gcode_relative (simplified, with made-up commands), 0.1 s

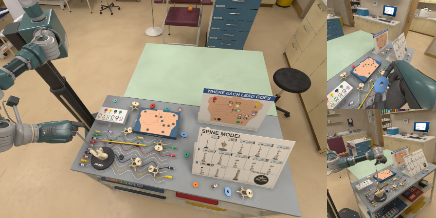R 163 -647 414, 13 49 -86, 97 -24 1, 26, tips 18 19 107, 16 74 107, 6 45 63, -10 43 56, -22 42 51. Base. Camera 430 -1067 969, 14 56 -82, 95 -30 -5

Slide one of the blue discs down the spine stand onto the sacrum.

G91 G1 X-0.7 Y-2.8 Z-4.0 A0.2 B-0.1 C-1.7 S10.8
